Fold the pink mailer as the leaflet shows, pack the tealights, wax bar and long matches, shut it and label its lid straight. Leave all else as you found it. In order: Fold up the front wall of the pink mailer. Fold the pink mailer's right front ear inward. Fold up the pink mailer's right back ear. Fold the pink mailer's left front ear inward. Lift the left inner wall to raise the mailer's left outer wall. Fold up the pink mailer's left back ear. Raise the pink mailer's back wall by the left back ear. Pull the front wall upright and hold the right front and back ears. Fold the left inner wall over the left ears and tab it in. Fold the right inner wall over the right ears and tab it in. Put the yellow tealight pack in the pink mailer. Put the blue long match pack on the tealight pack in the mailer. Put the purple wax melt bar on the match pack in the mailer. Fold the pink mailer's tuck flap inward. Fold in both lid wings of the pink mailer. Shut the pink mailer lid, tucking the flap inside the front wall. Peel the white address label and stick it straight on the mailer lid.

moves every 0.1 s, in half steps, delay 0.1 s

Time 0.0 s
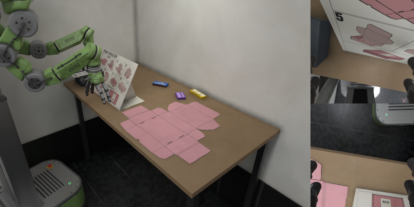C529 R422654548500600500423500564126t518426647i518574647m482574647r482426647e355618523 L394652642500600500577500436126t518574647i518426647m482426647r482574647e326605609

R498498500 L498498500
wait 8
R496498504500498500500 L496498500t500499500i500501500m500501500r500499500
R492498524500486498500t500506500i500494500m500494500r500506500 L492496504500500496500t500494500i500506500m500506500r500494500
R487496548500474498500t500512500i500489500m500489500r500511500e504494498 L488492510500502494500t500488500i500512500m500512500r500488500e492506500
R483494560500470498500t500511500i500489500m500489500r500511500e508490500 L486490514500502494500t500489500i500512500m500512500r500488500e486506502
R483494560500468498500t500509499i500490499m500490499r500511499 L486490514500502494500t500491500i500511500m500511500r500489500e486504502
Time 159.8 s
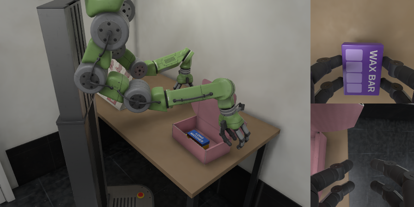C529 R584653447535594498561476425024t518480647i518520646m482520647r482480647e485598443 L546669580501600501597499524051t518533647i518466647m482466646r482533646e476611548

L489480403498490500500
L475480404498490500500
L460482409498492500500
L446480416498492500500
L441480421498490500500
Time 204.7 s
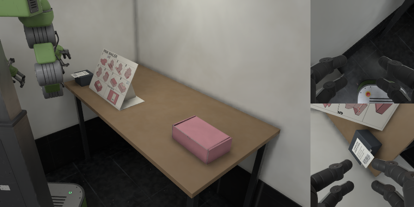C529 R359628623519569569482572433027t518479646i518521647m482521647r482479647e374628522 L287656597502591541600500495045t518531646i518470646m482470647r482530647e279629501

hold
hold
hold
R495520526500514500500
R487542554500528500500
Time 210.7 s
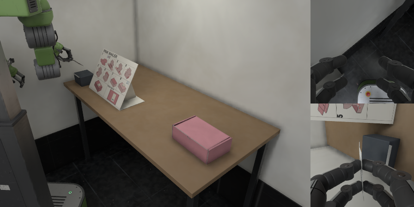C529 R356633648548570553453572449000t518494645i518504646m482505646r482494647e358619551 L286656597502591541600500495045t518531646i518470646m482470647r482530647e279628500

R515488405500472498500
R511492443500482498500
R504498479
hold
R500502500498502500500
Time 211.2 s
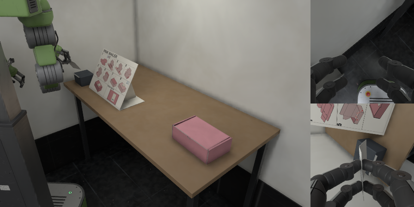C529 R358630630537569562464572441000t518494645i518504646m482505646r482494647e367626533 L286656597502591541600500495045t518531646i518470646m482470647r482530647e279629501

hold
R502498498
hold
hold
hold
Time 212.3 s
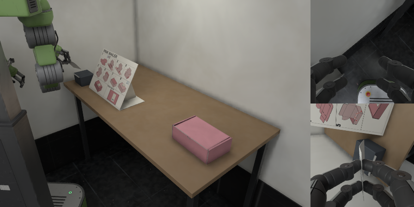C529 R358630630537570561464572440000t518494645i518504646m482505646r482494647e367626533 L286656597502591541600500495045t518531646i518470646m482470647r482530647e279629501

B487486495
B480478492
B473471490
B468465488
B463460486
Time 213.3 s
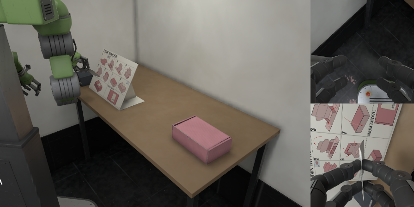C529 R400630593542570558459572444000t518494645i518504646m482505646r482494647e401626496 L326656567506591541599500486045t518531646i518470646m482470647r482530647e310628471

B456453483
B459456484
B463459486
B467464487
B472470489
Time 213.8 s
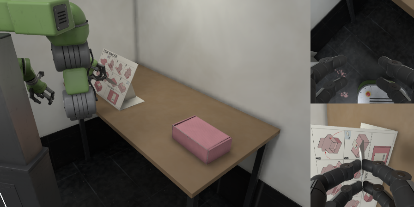C529 R430630563545570556455572446000t518494645i518504646m482505646r482494647e424626467 L354656541508591540598500480045t518531646i518470646m482470647r482530647e332629447

B478476492
B485483494
B492491497
B498496497
B501495490
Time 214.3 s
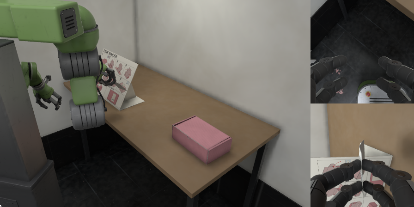C529 R443630548547570554454572448000t518494645i518504646m482505646r482494647e434626452 L367656529509591540597500477045t518531646i518470646m482470647r482530647e342629436

B503489478
B503481466
B503474455
B503469445
B504465437
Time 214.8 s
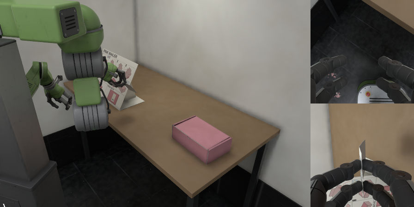C529 R462630543552570549449572452000t518494645i518504646m482505646r482494647e445626447 L384657531514591539595499468045t518531646i518470646m482470647r482530647e351629440

B505462431
B505459427
B504458424
B504458424
B504459425
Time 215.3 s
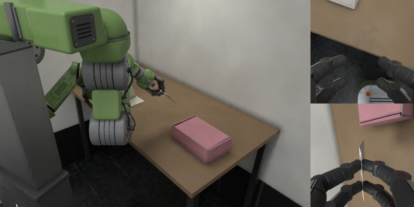C529 R513630516563570534438572467000t518494645i518504646m482505646r482494647e471626428 L434657525523591534583500444045t518531646i518470646m482470647r482530647e378629445

B504460429
B504464435
B504468443
B504473451
B503479461
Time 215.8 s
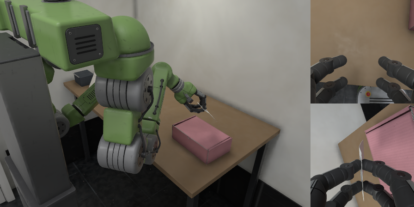C529 R554630476570570517432572484000t518494645i518504646m482505646r482494647e490626403 L480656505531591527566500425045t518531646i518470646m482470647r482530647e405628443

B502486473
B501492486
hold
hold
hold
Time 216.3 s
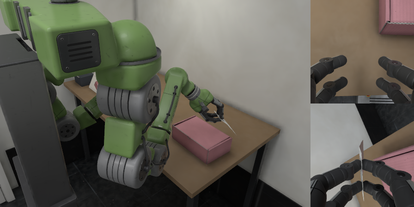C529 R565630461571570510431572491000t518494645i518504646m482505646r482494647e495626393 L495656496533591524559500419045t518531646i518470646m482470647r482530647e414628441

hold
hold
hold
hold
hold
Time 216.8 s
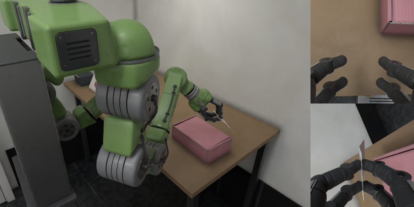C529 R565630461571570510431572490000t518494645i518504646m482505646r482494647e495626394 L494656497533591524559500419045t518531646i518470646m482470647r482530647e414629441

hold
R492512520499486502500 L535496507490502502500t500495500i500505500m500506500r500495500
R485526542498472504500 L573492516479504505500
R483532550498466504500 L589490520475504505500t500495500r500495500
R485534551500464504500 L589492519476504503500t500495500i500505500m500506500r500494500
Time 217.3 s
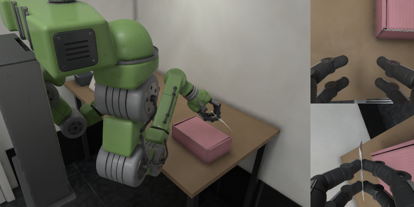C529 R563633466569571516431571483000t518494645i518504646m482505646r482494647e495627394 L502656498532593517558495419038t518527646i518473646m482473647r482527647e424628448

R483532550500464504500 L587490519478504504500t500495500i500505500m500505500r500495500
R480528546498466504500 L584490517478502504500t500495500m500506500r500494500
R482526543498468504500 L584490517476502503500t500495500i500505500m500506500r500494500
R486524536500472504500 L584492517476504503500t500495500i500505500m500506500r500494500
R492514520501484503500 L586492518476504503500t500495500m500506500r500494500
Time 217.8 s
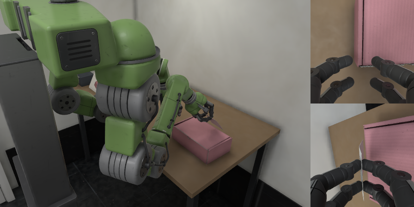C529 R558642480558574535438568460000t518494645i518504646m482505646r482494647e496629394 L526654503527596494556479420025t518520646i518479646m482481647r482519647e450622466

R497504505 L587492519476504503500t500495500i500505500m500506500r500494500
L585492519478504504500t500495500i500505500m500506500r500494500
L579492517478502502500t500495500m500506500r500494500
L550494508t500495500i500505500m500506500r500494500
L515498501496500498500t500495500i500505500m500506499r500494499
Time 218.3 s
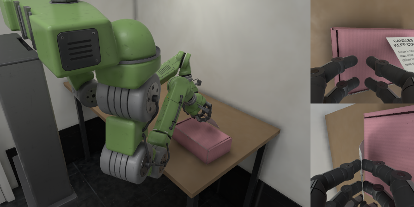C529 R557644483554574539440567456000t518494645i518504646m482505646r482494647e496629394 L549652508521593471555464424010t518512646i518486646m482489647r482511647e473609482

Lt500495500i500505500r500495499
Lt500495500i500505500m500503500
Li500505500r500497500
Li500505500
R503500499 L500500500t500495498i500507497m500509496r500492497
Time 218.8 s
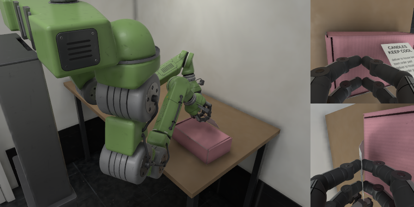C529 R557644483554574539440567456000t518494645i518504646m482505646r482494647e496629394 L551652508522593469554462425000t518505647i518491647m482493648r482507647e475608483

R502500501 Lt500496498i500506497m500508497r500493497
Li500505497m500507497
Lt500496498m500507497r500493497
Li500506498
Li500505498
R497502496504500502500
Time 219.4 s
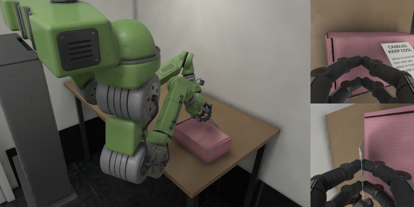C529 R557644483554574539440567456000t518494645i518504646m482505646r482494647e496629394 L551652508522593469555462425000t518505647i518492647m482494647r482506647e475608483

R497510494506502505500 Lm500506497
R497514494506502505500 Lr500494497
R497516496
R497514496502500501500 Lt500497498
R494512495
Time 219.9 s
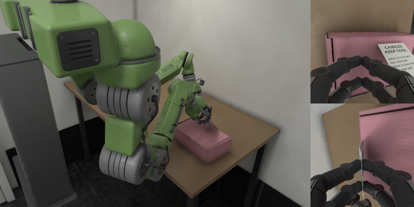C529 R557647483552574541438567459000t518494645i518504646m482505646r482494647e496631392 L551652508522593469555462425000t518505647i518492647m482494647r482506647e475608484

R489514492
R483520489 Lm500505497r500495497
R482526486 Li500504498
R482530486
R484530487
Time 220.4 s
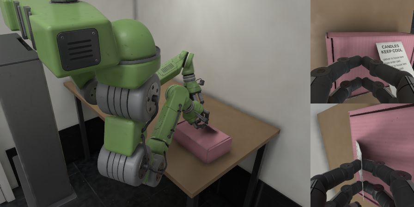C529 R554652481552574542437567459000t518494645i518504646m482505646r482494647e493633388 L551652508522593469555462425000t518505646i518493647m482494647r482506647e475608484

R486532488 Lt500497499
R490524493
R495510497
Lm500504498
Lr500496498
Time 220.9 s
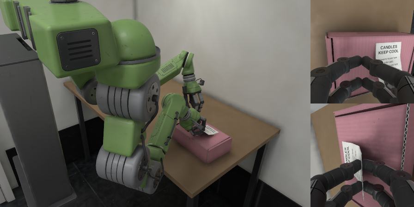C529 R551659479552574542437567460000t518494645i518504646m482505646r482494647e491635384 L551652508522593469555462425000t518505646i518492646m482494646r482506646e475608484

hold
Lt500498498
Li500504498
R499498497
hold
Lt500497499
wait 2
R496506498 L517506473m500504498
R495514497 L534512448
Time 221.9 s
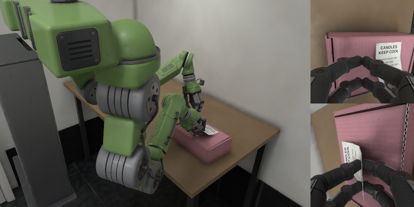C529 R551659479552574542437567459000t518494645i518504646m482505646r482494647e491635384 L551652508522593469555462425000t518505646i518493646m482494646r482506646e475608484

R496518495 L541514438i500503499
R498516495 L541514438
R499510497 L541516438t500498499
L537516443
L523522465r500497498
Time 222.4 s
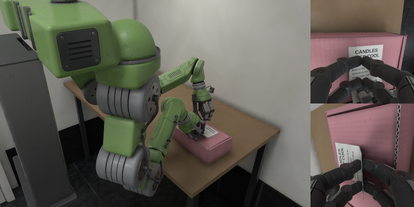C529 R551663478552574542437567459000t518494646i518504646m482505646r482494646e491636383 L562657493522593469555463425000t518505646i518492646m482494646r482506646e480610477

L506530488
L498534499m500503498
R498498499 L497532501
L497532501
Rt500511495i500482490m500481490r500520489 L498532499
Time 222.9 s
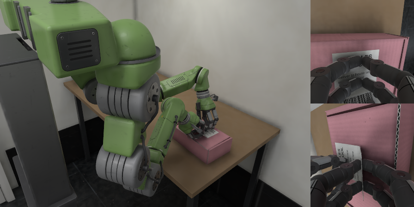C529 R551663478552574542437567459000t518494646i518504646m482505646r482494647e491636383 L565665488522593469554462425000t518506646i518493646m482494646r482507646e482612475

R500498500t500504498i500494497m500493497r500507497 L496532498m500502500
Rt500499500i500501500m500501500r500499500 Li500499501
R504496502i500501500r500499500 Lm500499501
R505492503t500498500i500501500m500502500r500498500 Lt500495498i500497502
R504492502t500498499i500502499m500502499r500498499 Lt500489495i500505498m500507497r500485494
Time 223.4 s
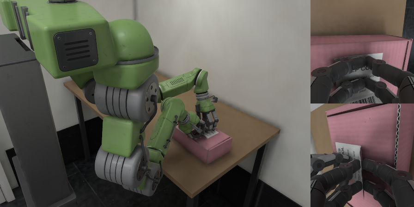C529 R551663478552574541437567460000t518492646i518506647m482507647r482493647e491635383 L566666489523592470554462425000t518509647i518498643m482498643r482509646e481613475

R504494502t500494500i500507500m500506499r500493500 Lt500482491i500514493m500516492r500476488
R502494501t500489500i500514499m500512498r500488500 Lt500480490i500517491m500519490r500473486
Rt500491501i500513500m500512498 Lm500519490
R494498495t500495501i500507500m500510498 L495524497501502503500m500519490r500473486
R487500491 Lt500484493i500512495m500514494r500478490
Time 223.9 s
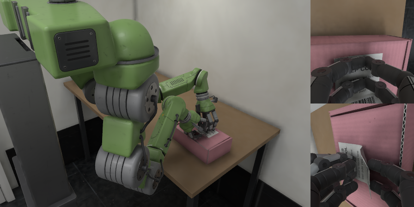C529 R552662479552574542437567460020t518482646i518518646m482520647r482483647e491635384 L566666489523592469554461425000t518507646i518498642m482499643r482509646e481613475

R480498487m500502498 Lt500489496i500506498m500508497r500484494
R475498483i500499500m500501498 Lt500491498i500503501m500505500r500487497
R473498482m500500498 Lt501490497i500504500m500506499r500486496
R471498482 Lt501491497i500503500m500505499r500487496
R465498480m500500498 Li500504500m500506498r500486495
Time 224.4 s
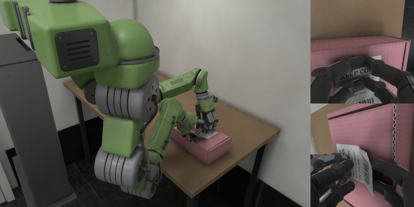C529 R549662476554574541438567460023t518481647i518520647m482522647r482480647e490636380 L565666488523592469553461425000t518508647i518498643m482499644r482509647e481613475

R468498479m500498500 Lt500490496i500505499m500507498r500485494
R483502489 Lt500489495i500506498m500508497r500483493
Lt500487495i500507498m500509496r500482493
Lt500487494i500509497m500511495r500481492
Lt500486494i500510496r500479491
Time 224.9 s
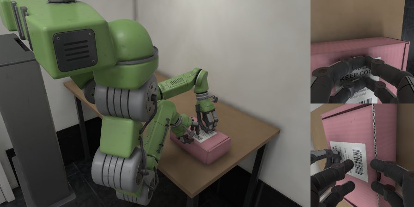C529 R542662472553574542438567460023t518481647i518520647m482520646r482480647e488636376 L566666488523592469553461425000t518508648i518498644m482499645r482509648e482612475

Lt500485493i500511495m500513494r500478490
Lt500484492i500512494m500514493r500477489
R504502502 Lt500483492i500514494m500515492r500475488
R505504503 Lt500482491i500515493m500516491r500474487
Li500516492m500518490r500473486
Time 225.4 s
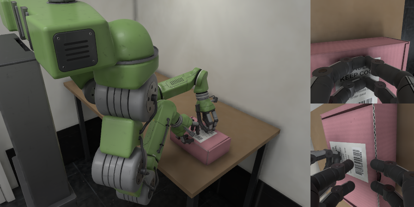C529 R542662472552574542437567460023t518481647i518520647m482520646r482480647e488636376 L566666488524592469553461425000t518507648i518498644m482499645r482509648e481613475

Lt500481490i500517491m500519489r500472485
Lt500480489i500518490m500520488r500471484
Lt500479489i500519490r500470484
R492494485t500495500i500505500m500504501r500495500 L496514500
R473480452t500489500i500510500m500510501r500489500 L496490500
R473470423t500487500i500513500m500512501r500487500 L487470491501496503500
